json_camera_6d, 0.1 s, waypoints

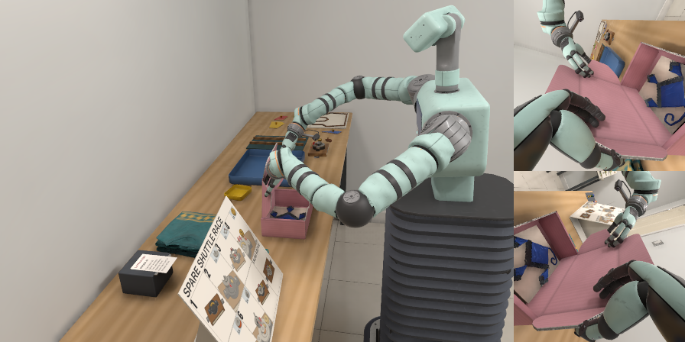R 89 -35 1646, -41 84 36, -35 22 -91, 44, tips 12 8 105, 18 66 105, 3 65 106. L 37 55 1450, -35 74 57, -12 57 -81, 46, tips 12 -7 105, 18 -66 105, 3 -66 105. Base. Camera 821, -6 -91 -40
{"right": {"position": [0.089, -0.035, 1.646], "rotation": [0.843, 0.498, -0.204, -0.350, 0.221, -0.910], "gripper": 0.044, "thumb": [0.012, 0.008, 0.105], "index": [0.018, 0.066, 0.105], "middle": [0.003, 0.065, 0.106]}, "left": {"position": [0.037, 0.055, 1.450], "rotation": [0.928, 0.356, 0.109, -0.123, 0.569, -0.813], "gripper": 0.046, "thumb": [0.012, -0.007, 0.105], "index": [0.018, -0.066, 0.105], "middle": [0.003, -0.066, 0.105]}, "base": [0.000, 0.000, 0.000]}

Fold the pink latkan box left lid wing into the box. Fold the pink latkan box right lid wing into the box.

{"right": {"position": [0.091, -0.032, 1.644], "rotation": [0.857, 0.472, -0.206, -0.354, 0.248, -0.902], "gripper": 0.040, "thumb": [0.013, 0.010, 0.104], "index": [0.018, 0.061, 0.105], "middle": [0.003, 0.059, 0.105]}, "left": {"position": [0.040, 0.055, 1.451], "rotation": [0.937, 0.338, 0.089, -0.120, 0.549, -0.827], "gripper": 0.041, "thumb": [0.013, -0.008, 0.105], "index": [0.018, -0.061, 0.105], "middle": [0.003, -0.061, 0.105]}, "base": [0.000, 0.001, 0.000]}
